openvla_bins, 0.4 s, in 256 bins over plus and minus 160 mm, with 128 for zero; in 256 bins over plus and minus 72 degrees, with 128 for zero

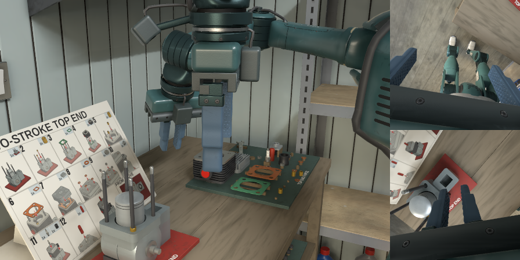R -51 27 848, -14 81 56, 91 -12 40, 19. L 29 15 491, 0 96 29, 17 -29 94, 110. Base. Camera 516, 0 -96 -29

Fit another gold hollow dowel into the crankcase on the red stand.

174 136 202 128 114 124 44 128 128 128 128 128 128 255 128 128 128
